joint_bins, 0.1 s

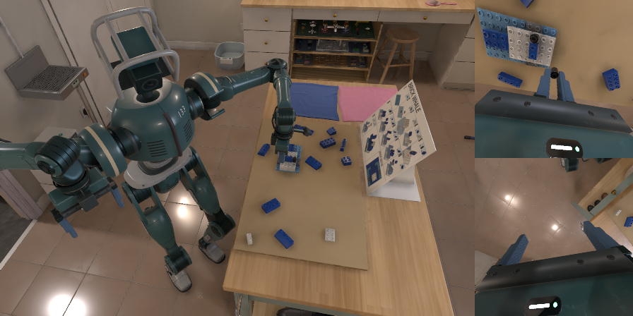R joints -5 126 34 102 -47 104 -150, 339 -340 378, 0 0 -100, 0 100 0, 110. L joints 88 80 -88 126 -90 90 81, 346 331 95, -1 0 -100, 57 -82 0, 14. Torso joints 393. Base. Camera 913 -365 1008, -54 45 -71, 68 74 -5

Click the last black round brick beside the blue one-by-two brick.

128 128 128 128 128 128 128 255 126 137 128 130 127 127 121 0 128 128 128 128
